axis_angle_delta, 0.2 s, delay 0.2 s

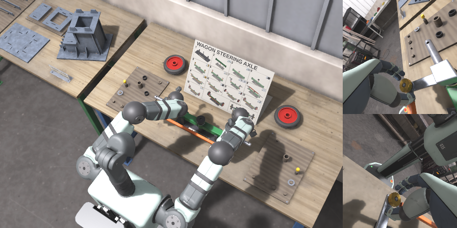R 484 -185 112, 5 2 -100, -96 28 -4, 40, tips 12 12 105, 20 66 106, 6 65 105, -8 34 56. L 487 176 115, 4 2 -100, 43 -90 0, 40, tips 13 -13 105, 20 -66 106, 5 -66 105, -9 -33 55. Base. Camera -189 -553 1743, 37 36 -86, 55 -83 -11

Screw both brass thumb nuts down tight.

right position: 0.0 0.0 0.0; gripper: 3.0; thumb: 0.0 0.5 0.0; index: 0.0 -0.6 0.0; middle: 0.0 -0.5 0.0; ring: 0.0 0.0 0.0
left position: 0.0 0.1 0.0; gripper: 3.0; thumb: 0.0 -0.5 0.0; index: 0.0 0.6 0.0; middle: 0.0 0.5 0.0; ring: 0.0 0.0 0.0
base: 0.0 0.0 0.0
